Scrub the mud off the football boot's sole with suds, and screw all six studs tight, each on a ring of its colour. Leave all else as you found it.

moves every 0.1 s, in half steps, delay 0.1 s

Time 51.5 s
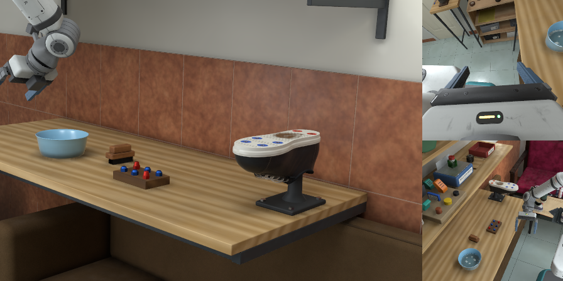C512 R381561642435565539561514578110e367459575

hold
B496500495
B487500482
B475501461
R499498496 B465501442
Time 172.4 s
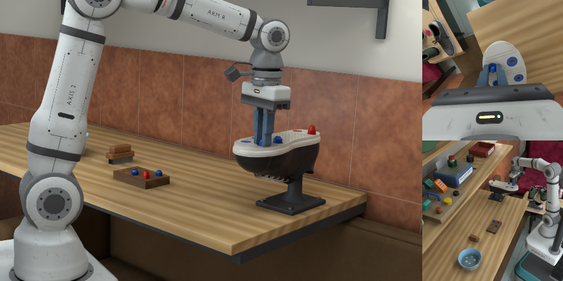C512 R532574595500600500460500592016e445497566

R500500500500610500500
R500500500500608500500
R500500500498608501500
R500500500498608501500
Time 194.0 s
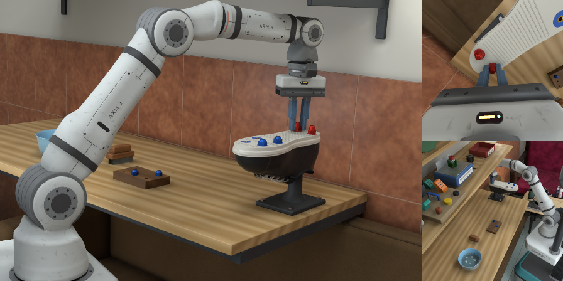C512 R557574640500600500400500501016e478515591

R500500500500614500500
R500500500500614500500
R500500500500616500500
R500500500500616500500
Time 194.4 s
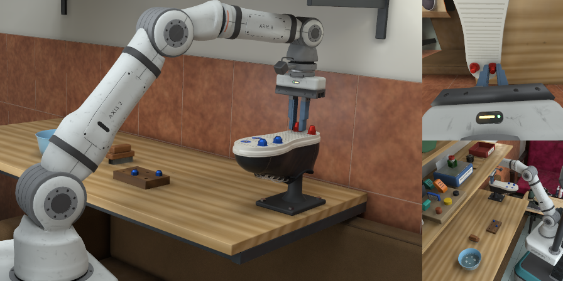C512 R557574640500600500434500575016e477515591

R500500500500614500500
R500500500500614500500
R500500500500614500500
R500500500500614500500
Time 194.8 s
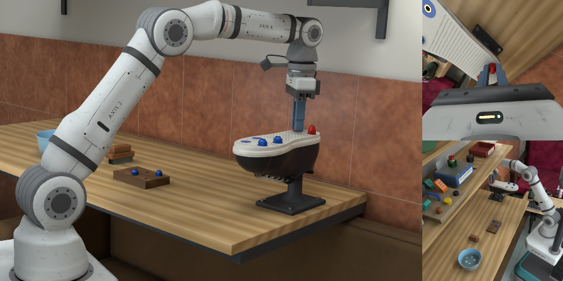C512 R557574640500600500511500599016e477515591

R500500500500614500500
R500500500500614500500
R500500500500614500500
R500500500500614500500
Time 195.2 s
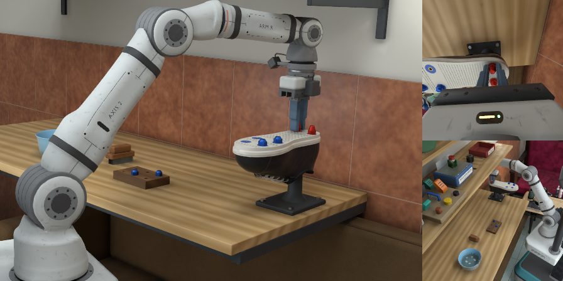C512 R557574640500600500581500559016e477515591

R500500500500614500500
R500500500500614500500
R500500500500614500500
R500500500500612500500
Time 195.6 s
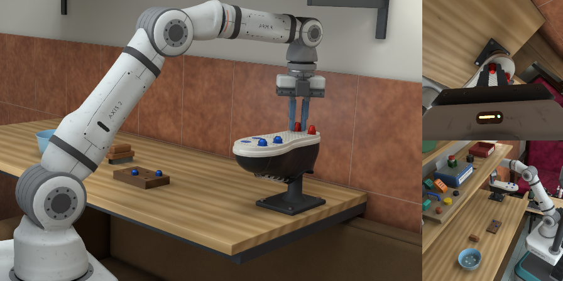C512 R557574640500600500598500480016e477515591

R500500500500596500500
R500500500500574500500
R500500500500542500500
hold
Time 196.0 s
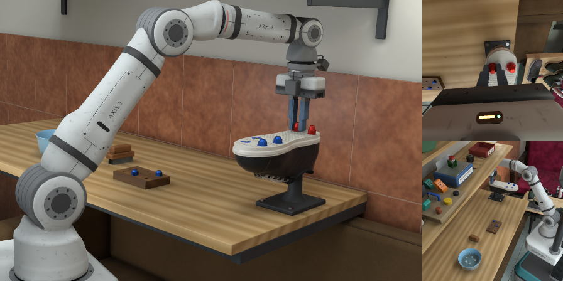C512 R557574640500600500574500432016e477515591

R500500500500502500500
hold
R500500500500498500510
R500500500500484500500
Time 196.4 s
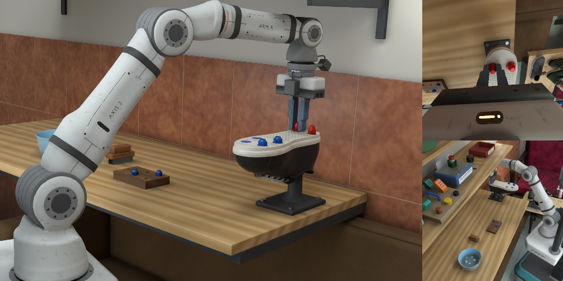C512 R557574640500600500573500432016e477515591

R500500500500464500500
R499498498500430500500
R499498498500402500500
R500500500500390500500
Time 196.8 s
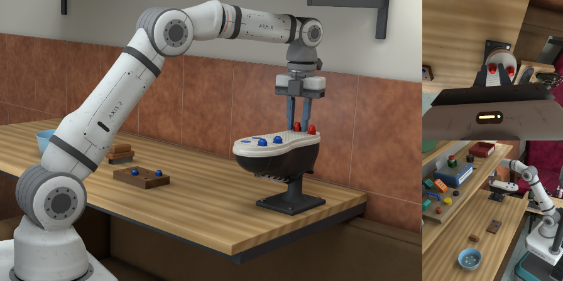C512 R557574640500600500596500472026e477515591

R500500500500386500500
R500500500500386500500
R500498500500386500500
R500500500500386500500
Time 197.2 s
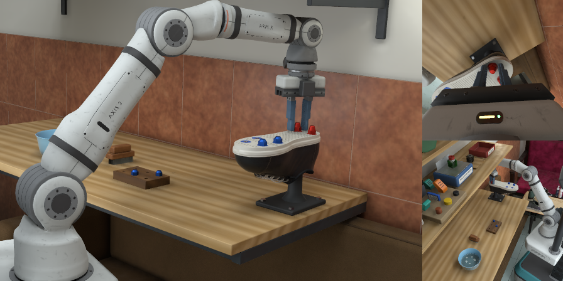C512 R557574640501600500586500552026e477515591

R500500500500384500500
R500500500500384500500
R500498500500386500500
R500500500501386502500
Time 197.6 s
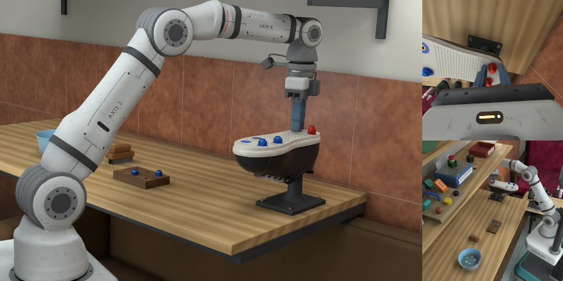C512 R557574640501600500519500598026e477515591

R497500499500386500500
R499500498500386500500
R498498501500386500500
R500500500500386500500
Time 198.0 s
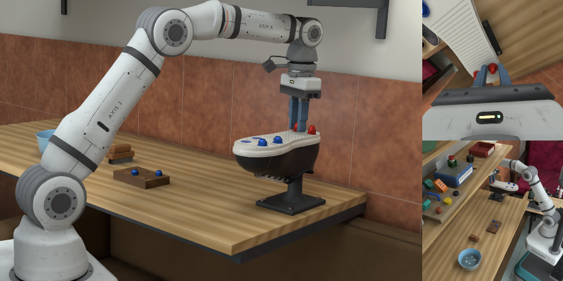C512 R557574640500600500440500580026e477515591

R500500500500384500500
R500498500500384500500
R500500500500386500500
R500500500500386500500
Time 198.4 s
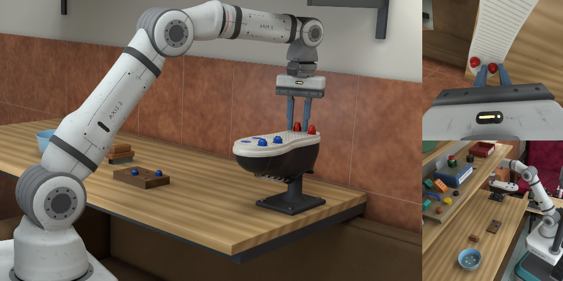C512 R557574640500600500400500509026e478515592

R500498500500386500500
R500500500500386500500
R500500500502386499500
R499498498502386499500
